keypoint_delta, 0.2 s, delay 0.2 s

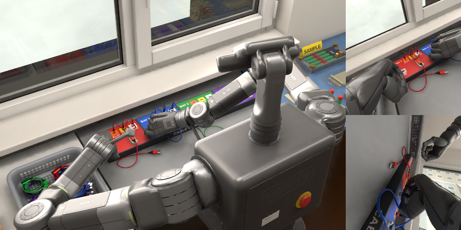R -66 1119 1190, -42 59 69, -86 -1 -51, 2, tips 16 37 106, 18 63 109, 6 45 63, -11 43 56, -22 42 51. L -185 1093 1034, 27 94 23, 41 11 -91, 0, tips 17 -40 106, 19 -52 107, 6 -44 68, -10 -42 61, -22 -41 55. Base. Camera 1160, 0 67 75, 100 0 0

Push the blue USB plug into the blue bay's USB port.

R499498501497501498505501503t503506495i503488494m500499507r500498506l501498504 L500500501499501499499501499t500499500i501501499m500500500r500500500l501500499 B500500500
